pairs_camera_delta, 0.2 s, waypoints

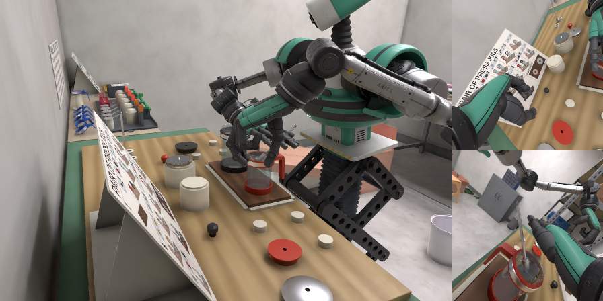R 118 22 871, 28 96 -2, 55 -18 -82, 28, tips 55 104 74, 26 141 100, 4 153 102, -18 145 98, -40 123 85. L 58 16 630, -1 93 36, 96 12 -26, 30, tips 15 -24 124, 24 -69 125, 6 -69 125, -10 -40 66, -21 -39 60. Base. Camera 466, 1 -93 -36

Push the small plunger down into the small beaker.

R: position x=-1 y=-5 z=-1 grip=+1 thumb thumb_x=+1 thumb_y=+0 thumb_z=+0 index index_x=+1 index_y=+2 index_z=-3 middle middle_x=+0 middle_y=+0 middle_z=+0 ring ring_x=+0 ring_y=+0 ring_z=+0 | L: position x=+0 y=+0 z=+0 grip=+1 thumb thumb_x=+0 thumb_y=+0 thumb_z=+0 index index_x=+0 index_y=+0 index_z=+0 middle middle_x=+0 middle_y=-1 middle_z=+1 ring ring_x=+0 ring_y=+1 ring_z=-1 little little_x=+0 little_y=+0 little_z=+0 | base forward=+0 left=+0 turn_left=+0.0
